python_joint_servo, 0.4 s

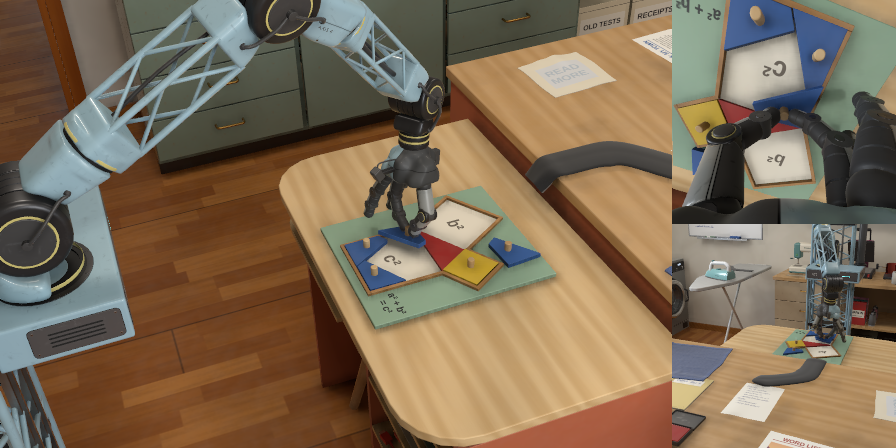R joints -2 54 19 89 -26 51 -72, 746 152 852, -12 -12 -99, -27 96 -8, 8, tips 0 -16 175, 30 97 176, 0 15 178, -30 99 175. Torso joints 547. Camera 204 -1175 1945, 22 77 -60, 94 -33 -7
arm.servo_j([-0.026, 0.944, 0.332, 1.552, -0.458, 0.883, -1.259])
arm.gripper.move(0.008)
arm.move_thumb(0.000, -0.016, 0.175)
arm.move_index(0.030, 0.097, 0.176)
arm.move_middle(0.000, 0.015, 0.178)
arm.move_ring(-0.030, 0.099, 0.175)
torso.move(0.547)

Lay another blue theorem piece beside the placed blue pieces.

arm.servo_j([-0.026, 0.953, 0.332, 1.548, -0.456, 0.863, -1.250])
arm.gripper.move(0.000)
arm.move_thumb(0.000, -0.006, 0.171)
arm.move_middle(0.000, -0.001, 0.171)
